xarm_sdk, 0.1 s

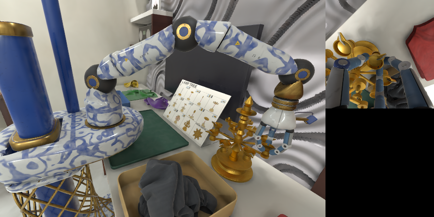R 519 -410 953, 0 -1 -100, -91 -41 0, 29, tips 0 -36 147, 13 8 148, -14 8 147. Base. Camera -2 -592 1255, 45 80 -39, 88 -48 4
arm.set_servo_cartesian([518.7, -410.4, 952.9, 179.9, -0.8, -65.7])
arm.set_gripper_position(174)
arm.move_thumb(0.0, -35.9, 147.3)
arm.move_index(13.3, 8.1, 147.7)
arm.move_middle(-14.1, 7.6, 147.4)
base.move(0.0, 0.0, 0.0)

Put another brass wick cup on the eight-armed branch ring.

arm.set_servo_cartesian([518.8, -410.7, 946.9, 180.0, -0.9, -65.7])
arm.set_gripper_position(84)
arm.move_thumb(0.0, -21.9, 143.3)
arm.move_index(-1.0, -1.3, 139.2)
arm.move_middle(2.3, -2.0, 137.9)
